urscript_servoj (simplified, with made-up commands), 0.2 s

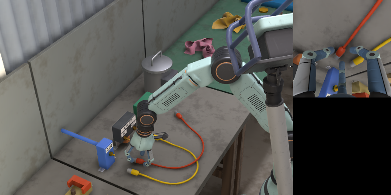R joints -23 21 100 -13 38 -72, 492 195 32, 17 1 -98, -25 97 -3, 46, tips 0 -31 146, 26 15 146, -27 16 147. Torso joints 86. Base. Camera -289 1318 1347, 44 -67 -60, -86 -51 -5
servoj([-0.4057, 0.3751, 1.7472, -0.2343, 0.6583, -1.2651])
rq_move(172)
set_thumb([0.000, -0.031, 0.146])
set_index([0.026, 0.015, 0.146])
set_middle([-0.027, 0.016, 0.147])
set_torso([0.086])
set_base([0.000, 0.000, 0.0000])

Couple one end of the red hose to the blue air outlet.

servoj([-0.3913, 0.3877, 1.7504, -0.1987, 0.6317, -1.4251])
rq_move(185)
set_thumb([0.000, -0.028, 0.146])
set_index([0.022, 0.013, 0.146])
set_middle([-0.023, 0.014, 0.147])
